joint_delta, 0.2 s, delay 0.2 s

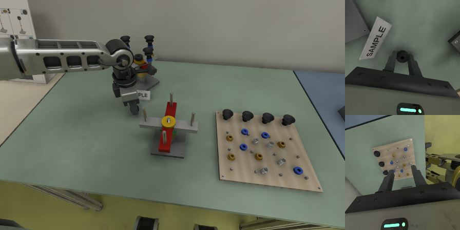R joints 102 74 -76 123 -73 109 -38, 330 -300 1052, 0 0 -100, -100 0 0, 47. L joints 84 40 -101 90 -95 74 -15, 477 191 818, 1 0 -100, -92 -39 -1, 30. Torso joints 382. Base. Camera 115 9 1249, 62 7 -78, 12 -99 0

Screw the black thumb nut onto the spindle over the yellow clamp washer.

R500500500500500500500499 L555503537576536575790490 B500500500
